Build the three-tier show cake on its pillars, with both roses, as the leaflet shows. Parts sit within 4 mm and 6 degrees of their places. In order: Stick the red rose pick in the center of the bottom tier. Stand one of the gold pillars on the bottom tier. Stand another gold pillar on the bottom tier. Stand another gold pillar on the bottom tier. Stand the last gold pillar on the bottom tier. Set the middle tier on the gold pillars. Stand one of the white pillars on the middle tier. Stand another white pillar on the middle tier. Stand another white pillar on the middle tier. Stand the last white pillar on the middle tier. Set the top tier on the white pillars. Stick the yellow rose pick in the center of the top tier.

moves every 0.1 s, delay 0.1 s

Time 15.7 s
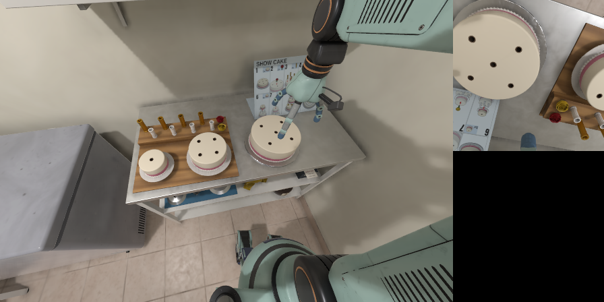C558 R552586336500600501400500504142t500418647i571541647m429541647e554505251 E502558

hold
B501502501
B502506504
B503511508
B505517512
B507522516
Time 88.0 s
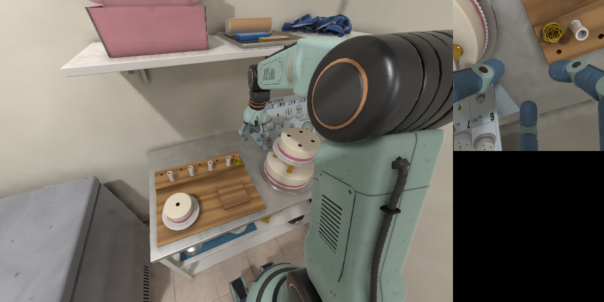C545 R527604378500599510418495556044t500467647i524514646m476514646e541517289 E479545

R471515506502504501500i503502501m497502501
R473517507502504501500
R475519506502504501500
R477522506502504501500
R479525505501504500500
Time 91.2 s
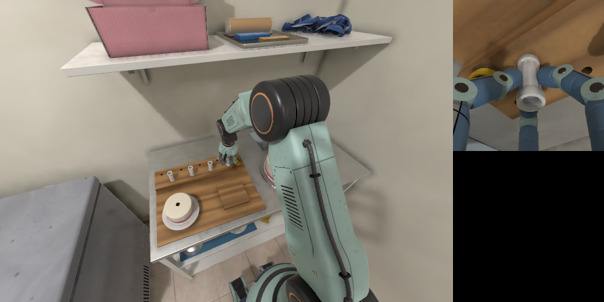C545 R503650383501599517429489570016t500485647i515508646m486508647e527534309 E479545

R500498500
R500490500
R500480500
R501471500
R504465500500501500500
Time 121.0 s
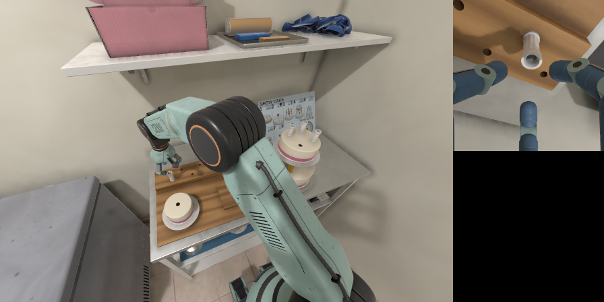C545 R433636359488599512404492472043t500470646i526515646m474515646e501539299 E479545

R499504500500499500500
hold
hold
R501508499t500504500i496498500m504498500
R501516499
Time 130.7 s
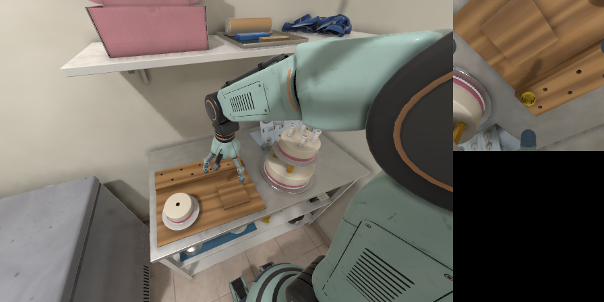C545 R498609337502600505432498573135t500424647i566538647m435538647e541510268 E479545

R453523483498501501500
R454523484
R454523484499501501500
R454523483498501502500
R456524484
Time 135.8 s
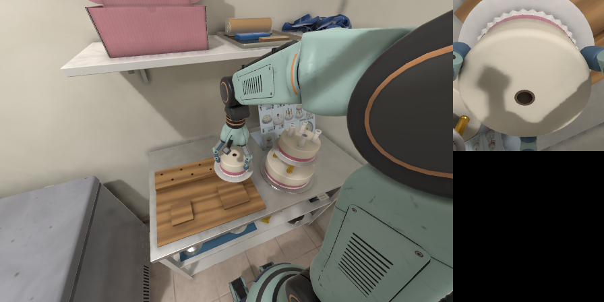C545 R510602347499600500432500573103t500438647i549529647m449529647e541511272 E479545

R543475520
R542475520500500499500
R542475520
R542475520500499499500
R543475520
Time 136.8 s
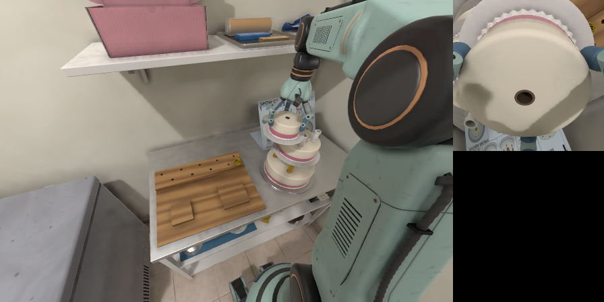C545 R558577369499600500430499571103t500438647i549529647m449529647e548514282 E479545

R543493520500499499500
R539496518
R534499515
R528502512
R519506509
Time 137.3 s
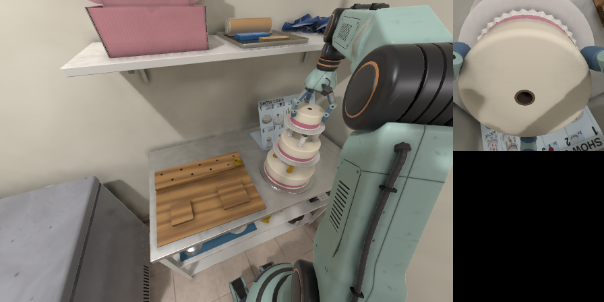C545 R578575378499600499429500571103t500438647i549529647m449529647e556520295 E479545

R511509506
R504506502
hold
hold
hold
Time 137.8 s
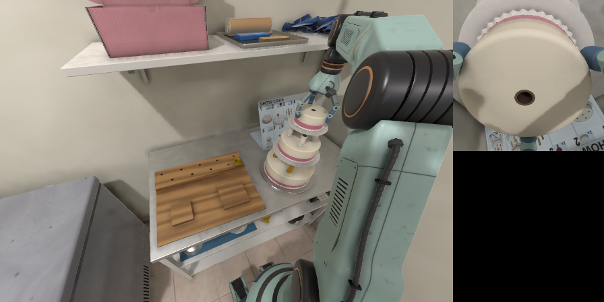C545 R584578381500600500429500571103t500438647i549529647m449529647e559523299 E479545

R499504500501499499500
R498507499502499498500
R498508498
R499508499
R500509500
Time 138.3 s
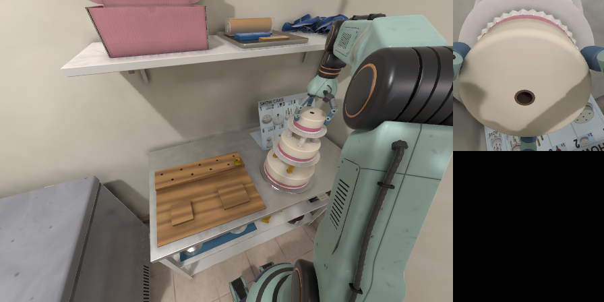C545 R584581381502600501429500570103t500438647i549529647m449529647e558521297 E479545

R500507500
R500504500
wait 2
Rt500509500i490493500m511494500
Rt500501500i500500501m500500501
Rt500498500i502501500m498501500
Rt500496500i503502500m496502500
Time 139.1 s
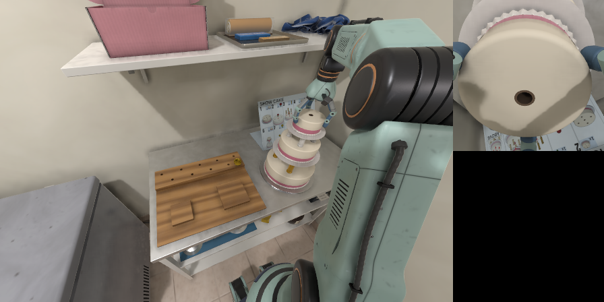C545 R584583381501600501429500570103t500437647i549529646m449530647e558521297 E479545

Rt500490500i511506500m491505500
Rt500486499i517509499m485508499
Rt500490500i513507500m490506500
Rt500496500m495503499
hold
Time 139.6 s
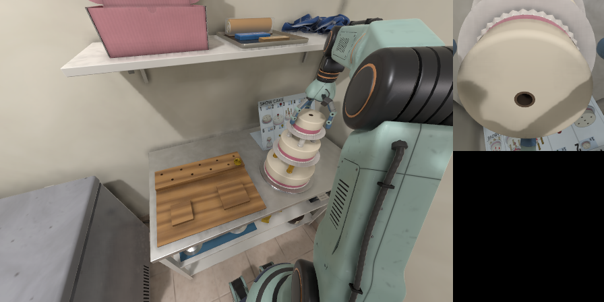C545 R584583381502600501429500570135t500423646i565537647m435537647e558521297 E479545

hold
hold
hold
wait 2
R500488500t500513500i490494500m511494500
R500476500
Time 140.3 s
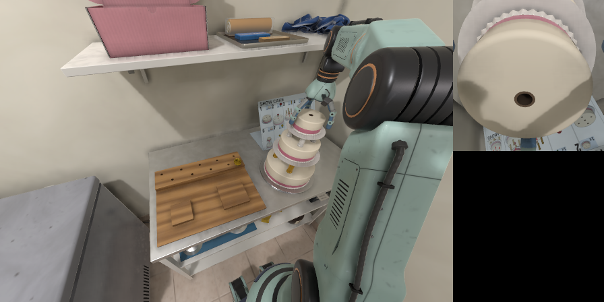C545 R584583381502600501429500570136t500424647i566538647m435538646e558521297 E479545

R498476499i490494500m511494500
R495481499500499500500t500505500i491495500m510494500
R485486499500498500500t500504500i490494500m511494500
R475491498501497500500t500504500i490494500m511494500
R464495496501495500500t500506500i490495500m511494500
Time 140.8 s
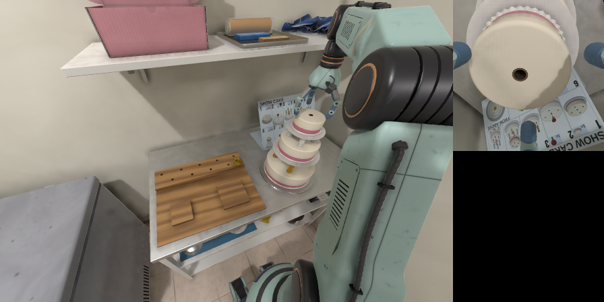C545 R580572380502600502428500569103t500438647i552530647m450529647e557521296 E479545

R456497495502494500500t500508500i490494500m510494500
R452498495502494501500t500509500i490494500m510494500
R452499495502494501500t500509500i490494500m504497500
R458500496502495500500t500508500i496497500m504497500
R464500496501496500500t500511500i496498500m503498500
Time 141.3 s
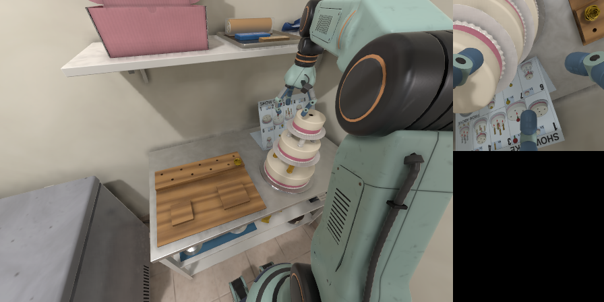C545 R557571378501600505421498561074t500449647i537521647m464521647e549517289 E479545

R474502497501497501500t500501500m502499500
R482505499501497501500t500504499i491495498m508496498
R486513500500497501500t500505500i498499500m501500500
R487521503501497501500t500506499i495497499m505497499
R485530504501496500500t500512498i490494497m511494497
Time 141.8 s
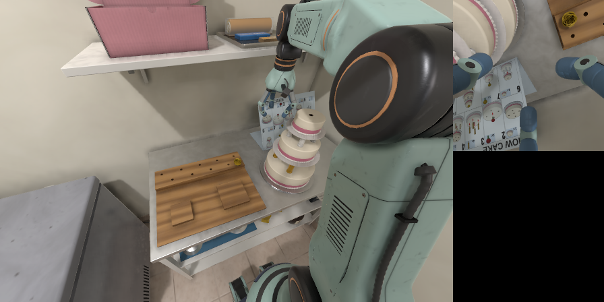C545 R543574377501600507417497556059t500457646i530517646m470518646e545515286 E479545

R483536505502495500500t500502500i502501500m498501500
R480542506502494501500i505503501m495503501
R479545506502494501500
R478548507502494500500
R477549507503494500500
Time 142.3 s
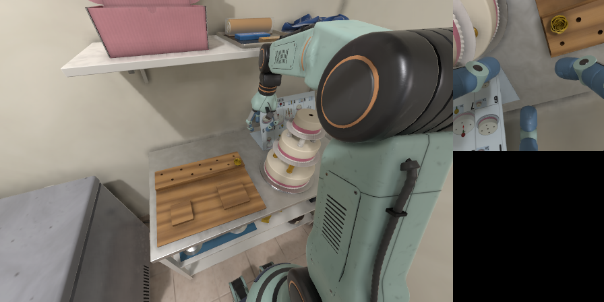C545 R533594380499599510412495547057t500463646i531518646m468518646e543517289 E479545

R477548507503493501500
R478547506502493501500
R480549506502494500500
R482549506503494500500
R485546504502494501500
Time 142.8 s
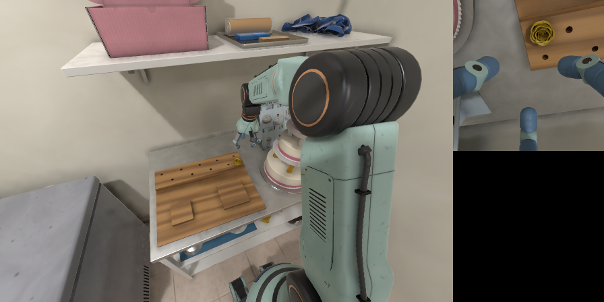C545 R522618384498599513407493537060t500462646i533519647m467519646e538523298 E479545

R489542503502494501500
R494534502502496500500
R498527500501497500500
R499514500
R500504500
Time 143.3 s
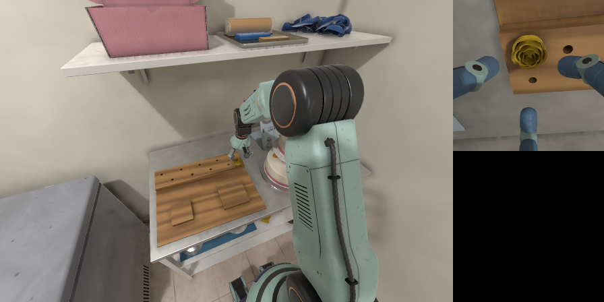C545 R516642386496599516404492527060t500462646i533519647m467519646e535530307 E479545

hold
hold
R500508500t500505500i496497500m504498500
R500517500
R500520500i495497500m504498500
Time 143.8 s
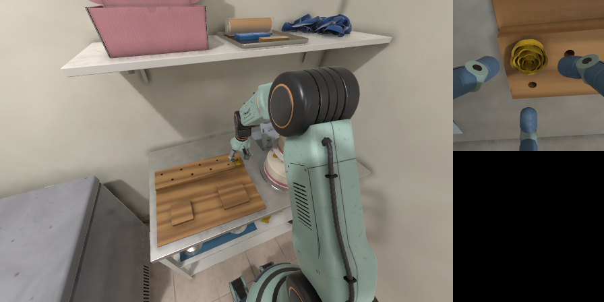C545 R516645386496599516404491527059t500463646i532519647m467519646e534531308 E479545

R501519500t500505500i495498500m504498500
R500517500t500504500i495498500m504498500
R500514499t500504500i495498500m504498500
R500508500t500504500i496497500m504498500
Rt500504500i496497500m504498500
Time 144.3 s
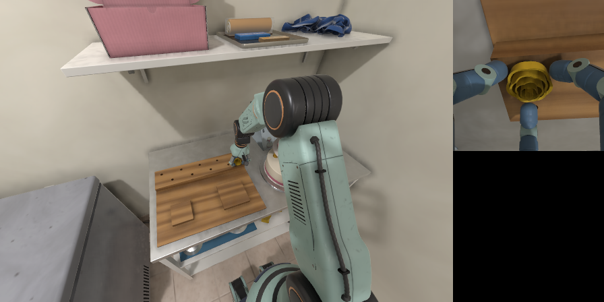C545 R516654386496599516404491527044t500471646i525515647m474516646e533535312 E479545

Rt500504500i496497500m504497500
Rt500505500i499500500
Rt500501500i497498499m501499500
Rt500505498i492495497m506496498
Rt500506497i489493495m509495496
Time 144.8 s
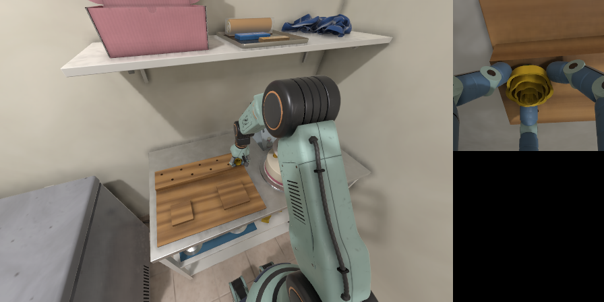C545 R516655386496599516404491527037t500474647i523514647m476514647e533535313 E479545

Ri490494496
R500498500
R500489500m507496497
R500479500
R500470500501501500500
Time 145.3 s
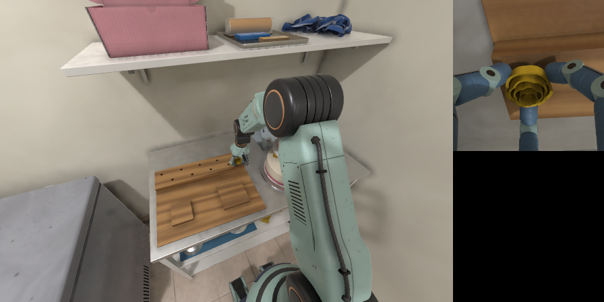C545 R516652385496599516404491527035t500474646i522512647m478513646e533534312 E479545

R500463500500503500500
R500456501500504500500
R500450501500505500500
R501447499499506500500
R504446498499507500500t500508497i490495496m508496497
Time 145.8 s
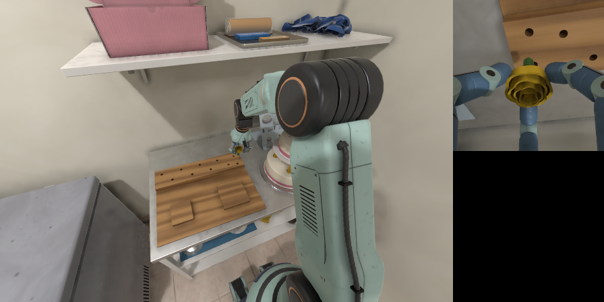C545 R516632386497598517406491532035t500474646i522512647m478513646e536526302 E479545

R509447496500506500500i488494495m510495496
R515448493500506500500t500509497i487493495m511494496
R522452489499506500500
R528456486499506500500
R531459485499506499500
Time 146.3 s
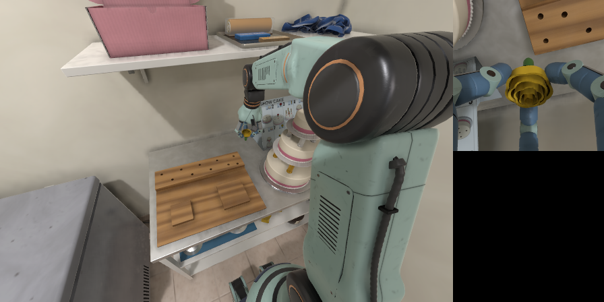C545 R523603382498599517410491544035t500475646i522512647m478513646e540518290 E479545

R534460485500507499500
R537461486500507500500
R538463487499506500500
R539465489499506499500
R541466492499506499500
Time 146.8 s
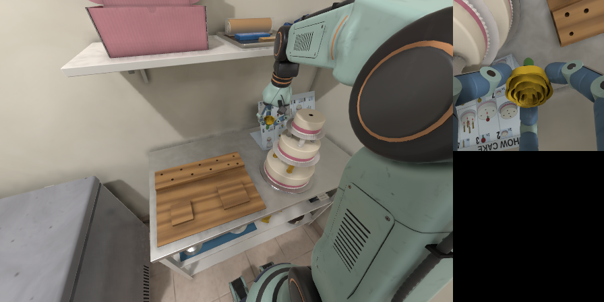C545 R544579373500599517417491555035t500475646i522512647m478513646e545512277 E479545

R544468495499506500500
R546472499500507500500
R548478506500507499500
R548484512499506499500
R542492516499505499500
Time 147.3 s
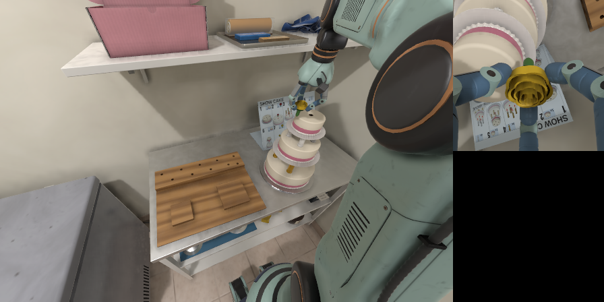C545 R569563373502599516424491565035t500475646i522512647m478513646e549512278 E479545

R535499517500504499500
R526503514500504500500
R518504511500503500500t500508497i489494495m509495496
R509503506t500506498i491495497m507496498
Ri491495496
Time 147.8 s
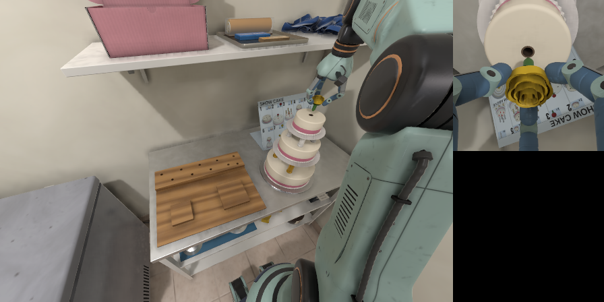C545 R585563380503599515429492570035t500475646i522512647m478513646e556517290 E479545

hold
hold
R499505499
R498511499501500500500
R498514499
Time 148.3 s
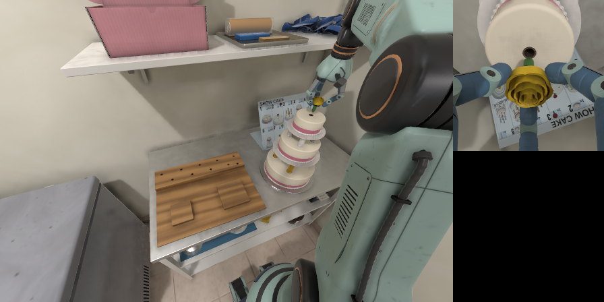C545 R584565380504599515429492570035t500475646i522513646m477513646e556517290 E479545

R499514499
R500514500
R500514500
R500513500
R500510500
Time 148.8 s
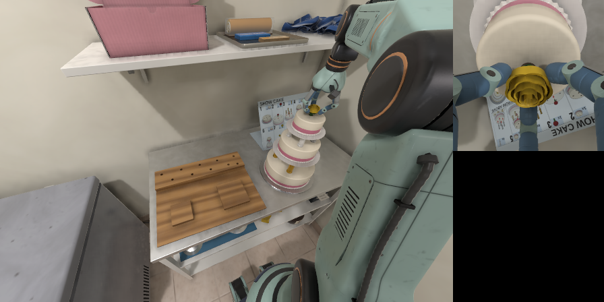C545 R584573380504599516429492570035t500475646i522513646m477513646e555516288 E479545

R500506500
hold
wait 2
Rt500503499i496497499m504498499
Rt500500499i499500500m501500500
Rt500498500i502501500m498501500
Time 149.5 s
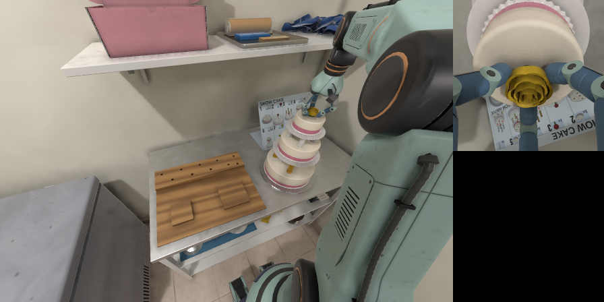C545 R584575380504599516429492570035t500475646i522513647m477513646e555516288 E479545

Rt500496500i503502500m496502500
Rt500489500i510506499m491505499
Rt500487501i512507500m489506500
Rt500490500i509505500m492505500
hold
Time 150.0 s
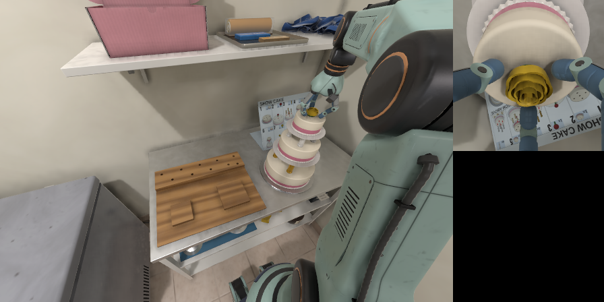C545 R584575380504599516429492570054t500464646i530517647m470517646e555516288 E479545

Rt500499500
hold
R500494500
R500484500
R499477497
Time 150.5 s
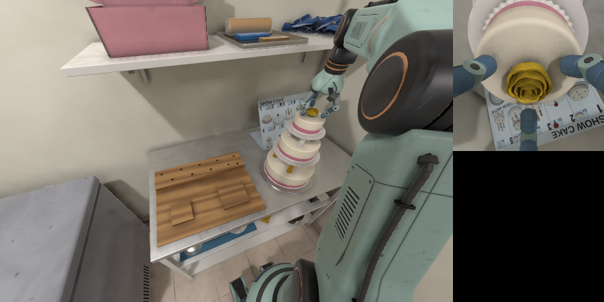C545 R584573380504599516429492570063t500460647i534520647m466520646e555516288 E479545

R498475492
R496479484
R493486474
R491492466
R490495462
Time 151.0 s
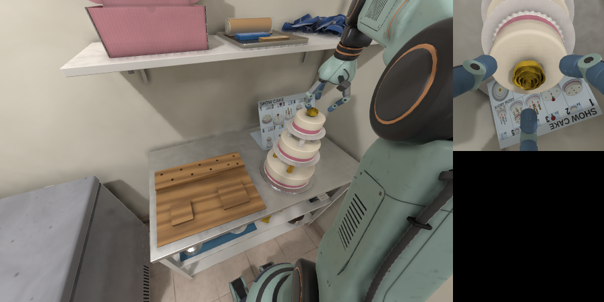C545 R582563373504599516429491570063t500460647i534520647m466520646e553514281 E479545

R490497465
R492498471
R495499480
R498499491
hold
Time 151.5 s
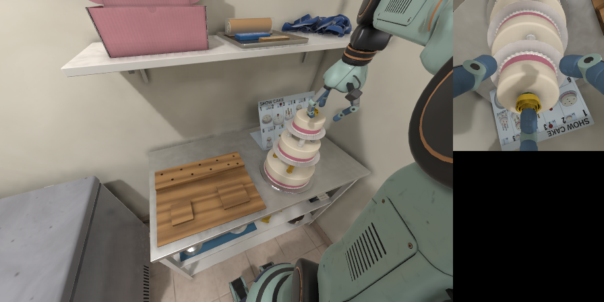C545 R578561356504599516429491570063t500460647i534520647m466520646e547509265 E479545

hold
hold
hold
hold
hold
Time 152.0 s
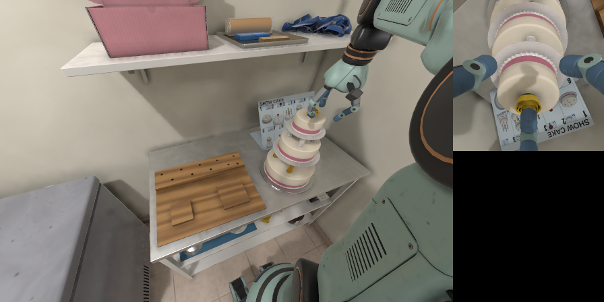C545 R578561356504599516429492570063t500460647i534520647m466520646e547509265 E479545

hold
hold
hold
hold
hold
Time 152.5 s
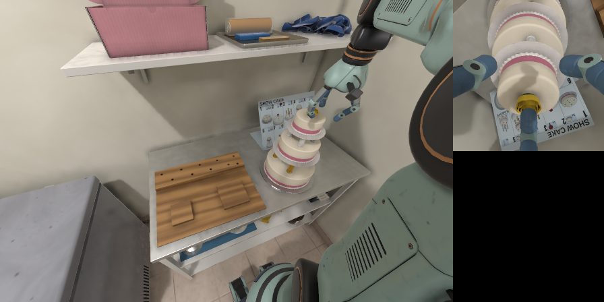C545 R578561356504599516429492570063t500460647i534520647m466520646e547509265 E479545

done
